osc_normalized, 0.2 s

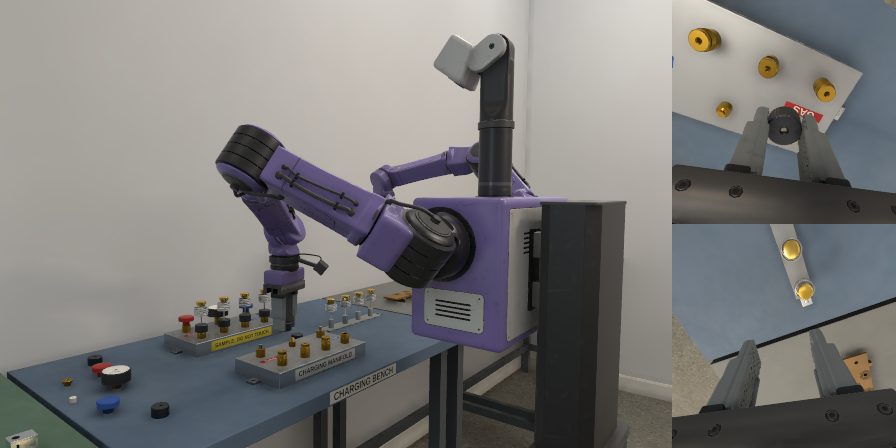R 577 -385 238, 0 0 -100, 98 -18 0, 50. L 468 151 112, 1 0 -100, -21 98 0, 31. Base. Camera -340 908 405, 65 -75 -6, -76 -65 0

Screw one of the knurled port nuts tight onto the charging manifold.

[0.000, 0.000, 0.000, 0.000, 0.000, 0.000, -0.05, -0.106, -0.102, -0.066, 0.005, 0.009, 0.035, 0.56, 0.000, 0.000, 0.000]
